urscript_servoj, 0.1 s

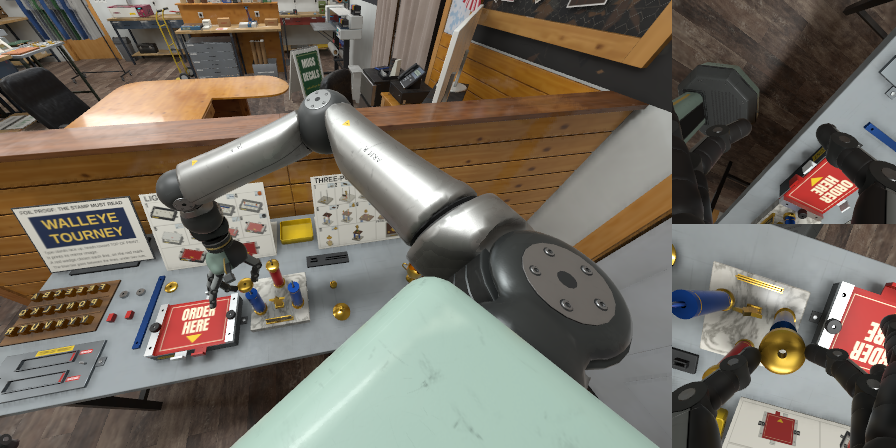R joints 98 12 -112 87 -72 20 83, 497 -33 214, -19 2 -98, 14 99 -1, 36, tips 0 -29 145, 23 84 142, 0 25 146, -23 84 142. L joints 115 75 -127 115 -76 0 -49, 420 423 223, 0 0 -100, 100 4 0, 56, tips 0 37 145, 23 -95 136, 0 -36 147, -23 -95 136. Torso joints 909. Base. Camera 116 -47 783, 51 -42 -75, -63 -77 0
servoj([1.7117, 0.2035, -1.9534, 1.5172, -1.2539, 0.3406, 1.4463]) # right
rq_move(182) # right
set_thumb([0.000, -0.029, 0.145]) # right
set_index([0.023, 0.084, 0.142]) # right
set_middle([0.000, 0.025, 0.146]) # right
set_ring([-0.023, 0.084, 0.142]) # right
servoj([2.0031, 1.3055, -2.2118, 2.0081, -1.3207, 0.0065, -0.8630]) # left
rq_move(143) # left
set_thumb([0.000, 0.037, 0.145]) # left
set_index([0.023, -0.095, 0.136]) # left
set_middle([0.000, -0.036, 0.147]) # left
set_ring([-0.023, -0.095, 0.136]) # left
set_torso([0.909])
set_base([0.000, 0.000, 0.0000])

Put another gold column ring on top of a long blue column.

servoj([1.7049, 0.2023, -1.9568, 1.5134, -1.2499, 0.3364, 1.4443]) # right
rq_move(212) # right
set_thumb([0.000, -0.023, 0.144]) # right
set_middle([0.000, 0.018, 0.144]) # right
set_ring([-0.023, 0.083, 0.143]) # right
servoj([2.0026, 1.3052, -2.2120, 2.0068, -1.3200, 0.0066, -0.8641]) # left
rq_move(142) # left
set_index([0.023, -0.099, 0.132]) # left
set_middle([0.000, -0.035, 0.147]) # left
set_ring([-0.023, -0.099, 0.132]) # left
set_base([0.000, 0.000, -0.0005])
